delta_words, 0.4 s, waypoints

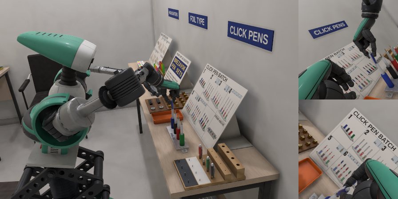R 70 489 1092, 12 99 8, 91 -14 40, 2, tips 16 32 124, 16 53 126, 7 45 63, -10 43 56, -22 42 50. L 7 507 1245, 51 74 -44, -63 67 39, 8, tips 15 -35 125, 21 -58 125, 4 -59 126, -12 -59 122, -28 -61 110. Base. Camera 1446, -3 40 92, 100 8 0

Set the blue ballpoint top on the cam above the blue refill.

R left 4 down 4 near 2 tipaway 0 close 2t501510497i502490496m500500500r500500500l500500500 L right 0t500500500i500501501m500500500r500500500l500500500
